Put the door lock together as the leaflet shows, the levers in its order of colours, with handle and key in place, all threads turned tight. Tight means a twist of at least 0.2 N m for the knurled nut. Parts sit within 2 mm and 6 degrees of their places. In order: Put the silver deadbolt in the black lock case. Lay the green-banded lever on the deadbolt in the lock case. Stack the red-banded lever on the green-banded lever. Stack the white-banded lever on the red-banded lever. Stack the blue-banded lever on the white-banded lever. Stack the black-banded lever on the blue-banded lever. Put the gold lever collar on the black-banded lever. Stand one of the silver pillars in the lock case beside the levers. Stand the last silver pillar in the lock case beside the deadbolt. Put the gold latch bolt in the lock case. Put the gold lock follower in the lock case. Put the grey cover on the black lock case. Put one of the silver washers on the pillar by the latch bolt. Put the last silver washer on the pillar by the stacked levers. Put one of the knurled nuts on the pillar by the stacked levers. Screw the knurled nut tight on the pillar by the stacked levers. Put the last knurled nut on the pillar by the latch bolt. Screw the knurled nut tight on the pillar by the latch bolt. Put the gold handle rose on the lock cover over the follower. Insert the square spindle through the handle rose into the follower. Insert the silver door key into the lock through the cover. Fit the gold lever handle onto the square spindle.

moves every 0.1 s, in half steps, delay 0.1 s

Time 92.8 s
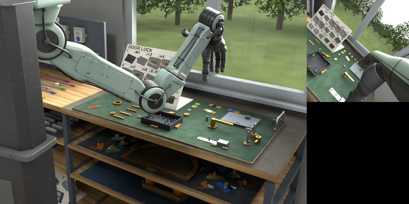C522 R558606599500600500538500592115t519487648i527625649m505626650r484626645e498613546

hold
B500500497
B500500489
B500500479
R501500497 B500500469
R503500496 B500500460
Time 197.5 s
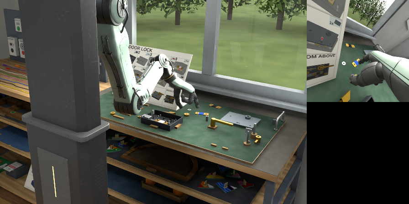C522 R539669661500600500599500511038t532532651i526628648m508549584r487546575e478629575

Rt494479495i496499500m500502503
Rm500501501
R505498502t499501500i500498500
R524492503500506500500t499506501i499496501
R547484505500512500500t500509501i500494501
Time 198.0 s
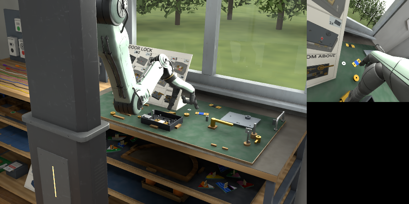C522 R539669662500600500599500511081t520488647i520623649m508552589r487548580e478629575

R566488506500520500500t500510501i500494500
R574498508500524500500t500510500i500493499
R570510509500522500500t500508500
R559516505500520500500t500508500
R540522504500514500500t500508500i500497499
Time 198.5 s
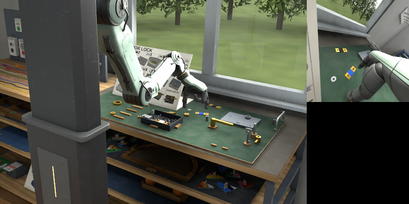C522 R556668663500600500600500493059t520503649i520609651m508552589r487548580e487622585

R526524502501508497500t500509496i500493500
R512516501t500510489i500490496
R502506499t500506491i500490490
R499500498500500500500t500500497i500496494
Rt500500498i500497493
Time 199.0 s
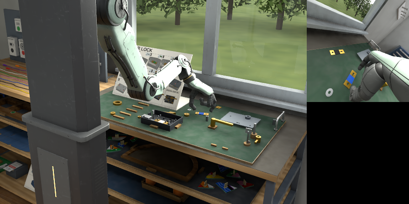C522 R563673664500600500599500486041t520516642i520600648m508552589r487548580e491619588

R500500500t501505492i502494488
Rt501503496i500502503
Rt499496505
Rt499494509i499503508
Rt499496506i500501502
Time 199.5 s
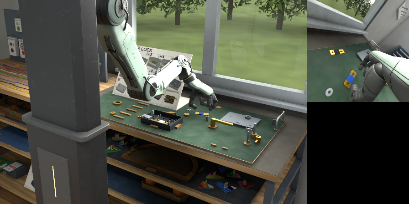C522 R563673664500600500599500485038t521518638i520598643m508552589r487548580e491619588

hold
hold
hold
R499502503t500499500
R500510509
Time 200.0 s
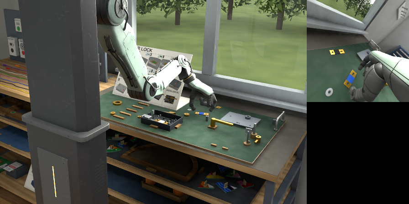C522 R563673664500600500599500485042t520514644i520599645m508552589r487548580e491619588

R502518517
R502520512
R501518506
R500512500
hold
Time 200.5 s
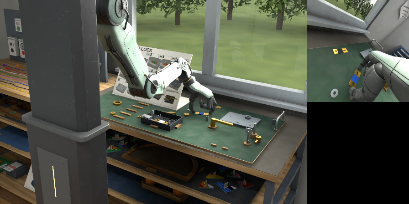C522 R563678667500600500599500486043t520514644i520599645m508552589r487548580e491618591

R499502498t499500500
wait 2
Rt499500500
R500506500t500504494i500496494
R500512500t501505491i501495492
R500516500t501505491i501496492
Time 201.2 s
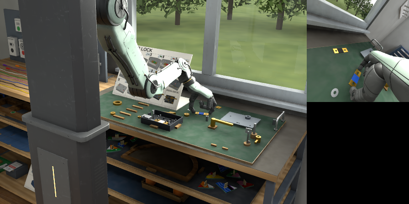C522 R563678666500600500599500485039t519516641i520596642m508552589r487548580e491617591

R500514500t502504492i502496492
R500510500t502505493i501496493
Rt500500501i501497497
Rt499504501i500493501m500500499r500500499
Rt499508501i501488501m500500496r500500497
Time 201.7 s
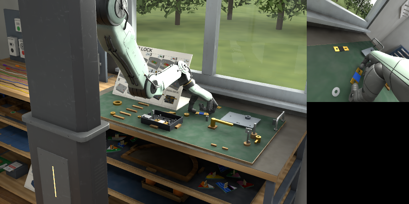C522 R563681666500600500599500485035t522519632i521595633m508552589r487548580e491617591

Rt500513499i502486499r500500496
R499506498m500500496
Rt500514497i502486497m500500496r500500497
R499504498m500500496r500500497
R499498498i501486496m500500496r500500497
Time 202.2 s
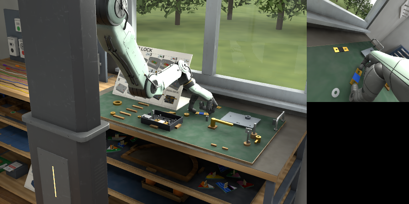C522 R563680667500600500599500485035t521519634i521594635m508553584r487548575e492617591

R499492498m500500496r500501497
R500484500m500500496r500501497
R500476500
R500472500m500501497r500501497
R500478500
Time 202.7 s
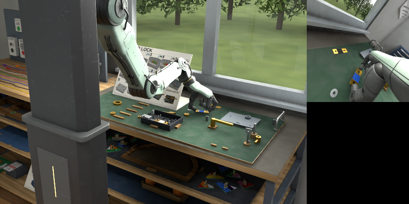C522 R563676666500600500599500486035t521519634i521593635m508553578r487549570e491618591

hold
Rr500502499
R500500500500502500500
hold
hold
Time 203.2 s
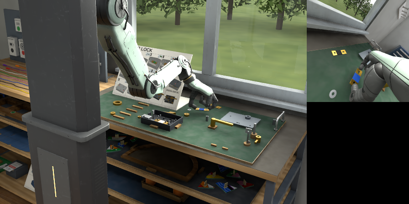C522 R563674666500600500599500485035t521519634i521593635m508554576r487552568e491618591

hold
R500502500e500494500
Re500482500
Re500472500
Re501468502
R500500500e501468502
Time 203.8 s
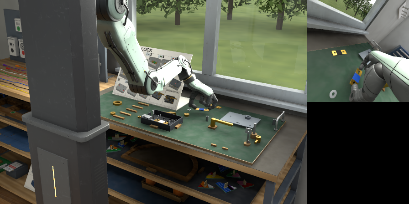C522 R563674666500600500599500485035t521519634i521593635m508554576r487552568e491614591

R500498500e500474500
Re500484500
hold
hold
R498496501500498500500
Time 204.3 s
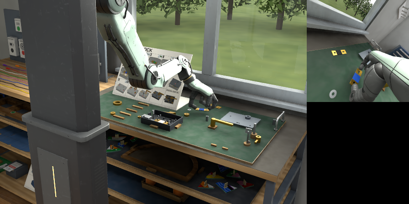C522 R563674666500600500599500485035t521519634i521593635m508554576r487552568e492608591

R491480496500486500500
R484464490500476500500
R478466484500468500500
R476476483500464500500
R476484485501462502500
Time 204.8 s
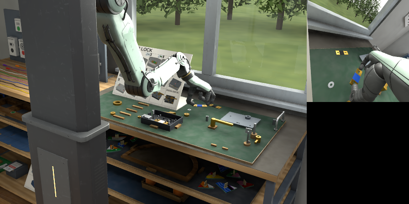C522 R559668664500600500600500505035t521519634i521593635m508554576r487552568e488614584

R477488487501462502500
R478490484502464499500
R476492485502464499500
R476492485501462502500
R476492485501462502500
